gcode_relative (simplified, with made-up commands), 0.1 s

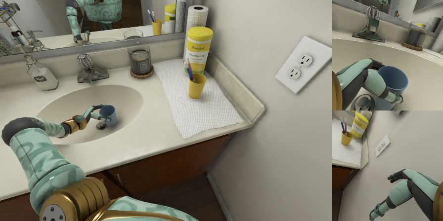R 346 -255 1111, 0 0 -100, 100 0 0, 81, tips 13 -10 103, 18 89 104, 3 90 105. L 367 487 751, 64 -57 -51, -67 -74 -1, 65, tips 12 1 105, 17 -78 106, 3 -77 105. Camera 121 38 1293, 56 30 -77, 47 -88 0

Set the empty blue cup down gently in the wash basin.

T2 G91 G1 X0.5 Y-0.8 Z1.0 A0.0 B0.0 C0.0 S50.1
